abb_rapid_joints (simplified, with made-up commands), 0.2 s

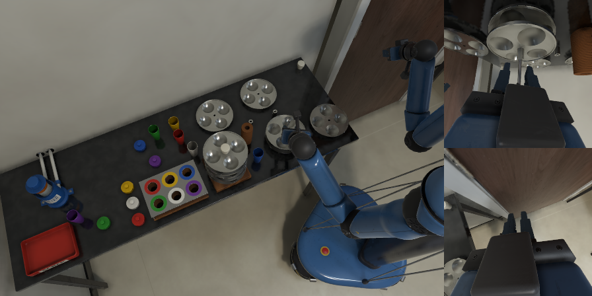R joints 46 -4 143 0 -99 -4, 354 -498 161, 45 -46 -76, -67 -74 5, 14. L joints -13 4 123 26 -92 142, 500 20 122, 41 -55 -73, 85 52 8, 34. Torso joints 678. Base. Camera 333 639 1234, 27 -33 -90, -81 -59 -3
T_ROB_R: MoveAbsJ [45.9,-3.9,142.6,0.0,-98.5,-4.4], v10, fine, tool0;
T_ROB_R: g_MoveTo 14.5;
T_ROB_L: MoveAbsJ [-12.6,4.1,123.2,26.4,-91.9,141.9], v10, fine, tool0;
T_ROB_L: g_MoveTo 33.8;
Set_torso [677.8];
Set_base [0.0,0.0,0.0];

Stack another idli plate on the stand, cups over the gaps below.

T_ROB_R: MoveAbsJ [45.9,-4.0,142.7,0.0,-98.5,-4.4], v10, fine, tool0;
T_ROB_L: MoveAbsJ [-11.3,3.0,125.9,29.1,-93.1,132.8], v80, fine, tool0;
T_ROB_L: g_MoveTo 17.8;
Set_base [0.1,0.2,0.0];
